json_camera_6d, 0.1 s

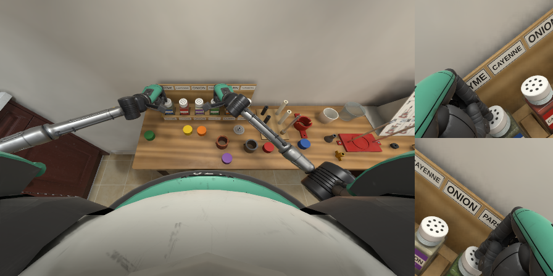R 39 -182 660, -16 13 98, -17 -98 10, 0, tips 21 44 80, 17 48 125, 6 43 74, -10 40 67, -22 39 60. L -201 -179 658, 13 11 98, -16 98 -9, 0, tips 21 -44 80, 17 -48 125, 6 -43 74, -10 -40 66, -22 -39 60. Base. Head 0 63. Camera 1434, 0 -45 -89
{"right": {"position": [0.039, -0.182, 0.660], "rotation": [-0.972, 0.151, -0.179, -0.170, -0.980, 0.099], "gripper": 0.000, "thumb": [0.021, 0.044, 0.080], "index": [0.017, 0.048, 0.125], "middle": [0.006, 0.043, 0.074], "ring": [-0.010, 0.040, 0.067], "little": [-0.022, 0.039, 0.060]}, "left": {"position": [-0.201, -0.179, 0.658], "rotation": [0.978, 0.144, -0.150, -0.158, 0.983, -0.089], "gripper": 0.000, "thumb": [0.021, -0.044, 0.080], "index": [0.017, -0.048, 0.125], "middle": [0.006, -0.043, 0.074], "ring": [-0.010, -0.040, 0.066], "little": [-0.022, -0.039, 0.060]}, "base": [0.000, 0.000, 0.000], "head": [-0.002, 1.100]}

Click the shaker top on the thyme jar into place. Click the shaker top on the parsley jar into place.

{"right": {"position": [0.040, -0.175, 0.675], "rotation": [-0.974, 0.148, -0.173, -0.172, -0.977, 0.129], "gripper": 0.000, "thumb": [0.021, 0.045, 0.080], "index": [0.017, 0.047, 0.124], "middle": [0.006, 0.044, 0.075], "ring": [-0.010, 0.040, 0.067], "little": [-0.022, 0.039, 0.060]}, "left": {"position": [-0.201, -0.171, 0.675], "rotation": [0.979, 0.142, -0.145, -0.160, 0.980, -0.117], "gripper": 0.000, "thumb": [0.021, -0.044, 0.080], "index": [0.016, -0.051, 0.126], "middle": [0.006, -0.043, 0.074], "ring": [-0.010, -0.040, 0.066], "little": [-0.022, -0.039, 0.060]}, "base": [0.000, 0.000, 0.000], "head": [-0.002, 1.099]}
